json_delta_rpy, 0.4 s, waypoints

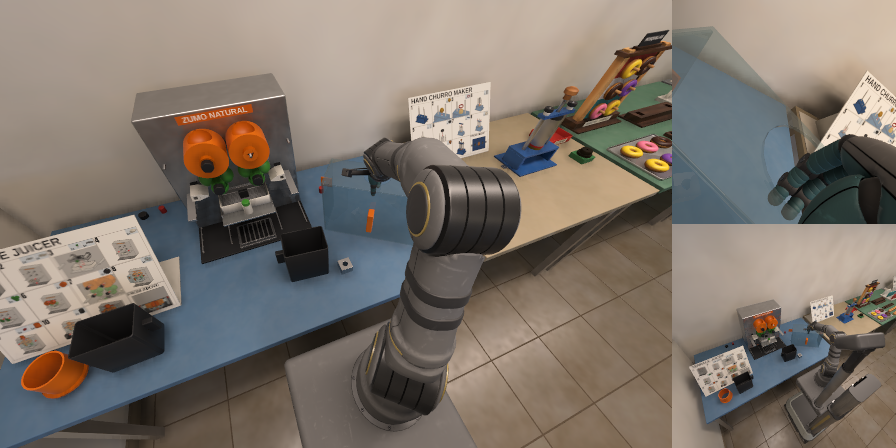R 505 -175 259, 0 -1 -100, 82 -57 1, 23, tips 13 23 104, 18 59 105, 3 59 105. Base. Camera 12 131 786, 60 -23 -77, -36 -93 0

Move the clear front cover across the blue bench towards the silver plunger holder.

{"arm": {"position": {"x": 0.2, "y": -0.5, "z": -10.9}, "rotation": {"roll": -0.2, "pitch": -0.3, "yaw": 0.0}, "grip": 0.11, "thumb": {"thumb_x": 0.6, "thumb_y": 13.7, "thumb_z": -4.1}, "index": {"index_x": -0.8, "index_y": -9.3, "index_z": -1.9}, "middle": {"middle_x": 0.2, "middle_y": -6.0, "middle_z": -2.3}}, "base": {"forward": 0.0, "left": -0.1, "turn_left": 0.0}}
